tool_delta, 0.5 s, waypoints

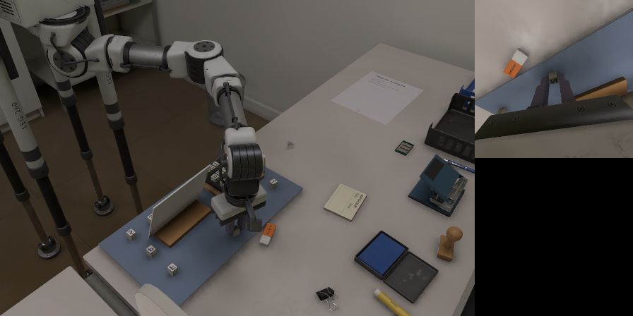R 1 704 573, -7 99 12, -85 0 -53, 21. Camera 1494, 0 65 76, 100 -1 0

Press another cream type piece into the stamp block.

R501500504500500500479
